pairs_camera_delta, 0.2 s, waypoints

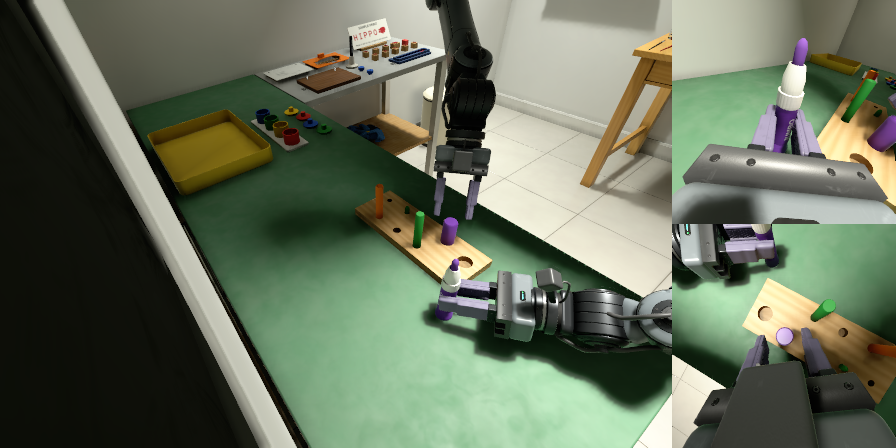R 230 -26 664, -8 97 21, -95 -14 27, 48. L 187 119 566, -92 -7 40, 35 -65 68, 25. Base. Camera 535, -8 -74 -67

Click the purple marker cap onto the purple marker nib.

R: position x=-1 y=+19 z=+9 rotation rx=-0.1 ry=+0.0 rz=+0.1 | L: position x=+0 y=+1 z=+0 rotation rx=-0.1 ry=+0.2 rz=-0.2 grip=-25 | base forward=+0 left=+0 turn_left=+0.0
